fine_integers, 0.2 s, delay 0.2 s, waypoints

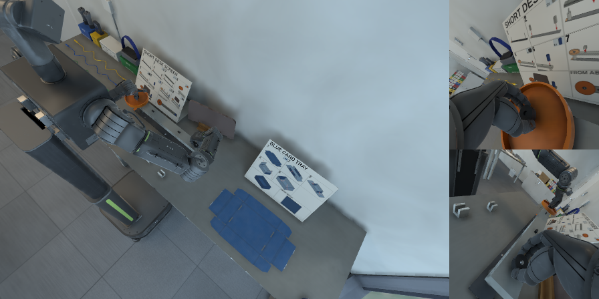R 404 -253 141, -2 0 -100, -9 100 0, 22, tips 14 20 105, 20 54 105, 4 55 105, -9 36 47, -18 35 43. L 413 246 146, 0 0 -100, -56 -83 0, 22, tips 11 -20 104, 20 -54 105, 6 -56 105, -8 -37 47, -19 -35 43. Base. Camera -65 -666 1251, 44 21 -87, 62 -78 12
40407,-25280,14149,1367,-31213,-36,2206,1372,1986,10453,1954,5441,10520,421,5462,10515,-892,3616,4692,-1820,3493,4263,41318,24607,14574,30017,-9225,28,2234,1150,-1996,10428,1988,-5421,10539,552,-5559,10480,-822,-3656,4651,-1864,-3533,4295,0,0,0

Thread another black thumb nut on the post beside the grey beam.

40425,-25213,13928,-8565,-30116,-18,816,1346,4164,9757,1801,4350,10156,522,4638,10193,-910,3637,4659,-1759,3413,4327,41443,24450,14374,23927,-20239,136,715,1497,-4187,9832,1786,-4324,10240,540,-4437,10078,-832,-3579,4700,-1840,-3537,4306,1,-6,-2
